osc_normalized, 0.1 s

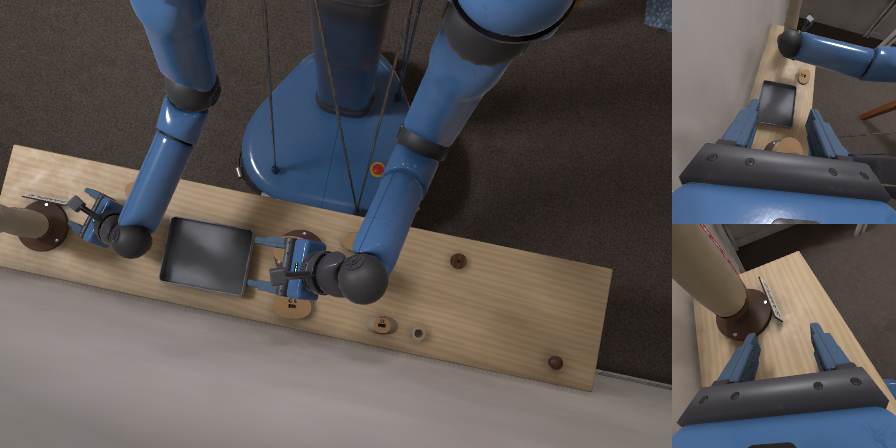R 402 -478 66, -19 -74 -65, -97 24 1, 68. L 434 -44 330, 3 -77 -64, -100 -5 0, 63. Base. Camera 432 86 1389, -8 -2 -100, -21 98 0

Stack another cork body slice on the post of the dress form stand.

[0.000, 0.000, 0.000, 0.000, 0.000, 0.000, -0.44, 0.000, 0.000, 0.000, 0.000, 0.000, 0.000, -0.34, -0.006, 0.010, 0.000]
